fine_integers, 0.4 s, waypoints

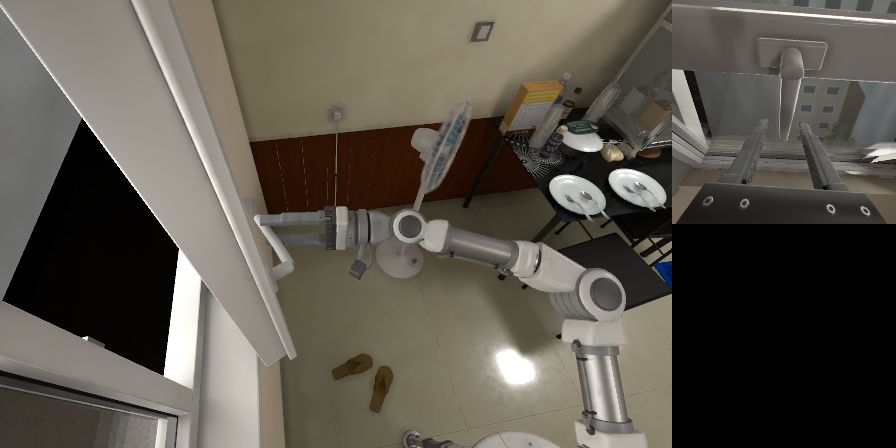R 571 428 1466, 22 98 0, 3 -1 100, 46. Camera 228 400 1948, 56 -15 -82, -25 -97 1
57134,42834,146586,2667,21137,21268,4643

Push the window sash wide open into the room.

49912,36949,145097,6441,19618,21191,4643
